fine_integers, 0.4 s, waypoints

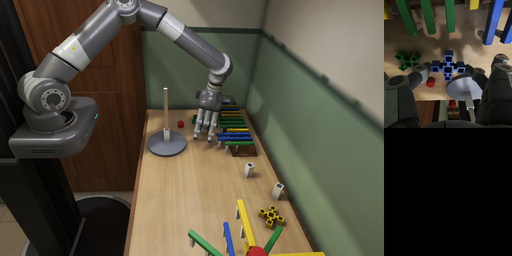R 599 171 78, -16 3 -99, -12 -99 -1, 68, tips 0 -46 176, 30 104 173, 0 45 178, -30 106 172. Base. Camera 473 -698 675, 7 81 -58, 100 -6 4
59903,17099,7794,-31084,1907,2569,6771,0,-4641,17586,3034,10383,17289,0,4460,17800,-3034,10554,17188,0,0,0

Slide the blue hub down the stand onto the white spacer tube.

59867,17062,8362,-31090,1906,2630,5296,0,-3614,17483,3034,10875,16939,0,2840,17579,-3034,10906,16932,0,0,1
